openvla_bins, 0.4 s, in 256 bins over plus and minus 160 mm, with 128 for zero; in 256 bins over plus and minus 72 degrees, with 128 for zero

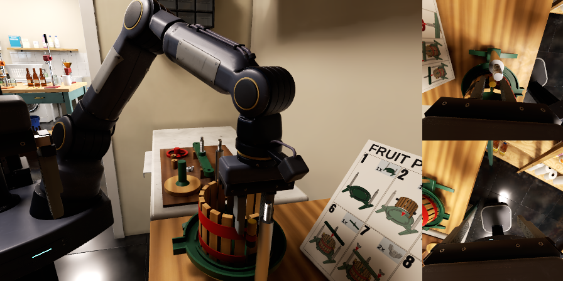R -220 84 230, -1 94 33, -76 21 -62, 110. L 69 142 409, -2 94 33, -98 6 -21, 32. Base. Camera 436, 1 -94 -33

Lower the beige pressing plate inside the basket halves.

128 128 128 128 128 128 255 126 95 121 128 127 127 75 128 128 128
